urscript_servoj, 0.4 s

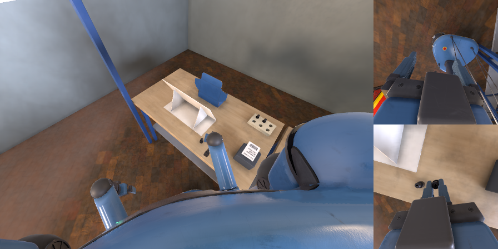R joints 3 -16 124 -14 -82 29, 416 -290 95, 40 -27 -88, -56 -83 0, 17. L joints 19 -25 126 0 -102 -19, 269 282 49, 0 0 -100, 0 -100 0, 94. Torso joints 725. Base. Head -17 56. Camera 98 -21 839, 53 -16 -83, -29 -96 0
servoj([0.0610, -0.2852, 2.1606, -0.2453, -1.4373, 0.5118]) # right
rq_move(209) # right
servoj([0.3370, -0.4317, 2.2056, -0.0004, -1.7736, -0.3377]) # left
rq_move(0) # left
set_torso([0.725])
set_base([0.000, 0.000, 0.0000])
set_head([-0.2989, 0.9781])

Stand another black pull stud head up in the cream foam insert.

servoj([0.2871, -0.2479, 2.1367, -0.1573, -1.4140, 0.3246]) # right
rq_move(255) # right
servoj([0.3352, -0.4316, 2.2055, -0.0008, -1.7736, -0.3361]) # left
set_head([-0.2963, 0.9781])
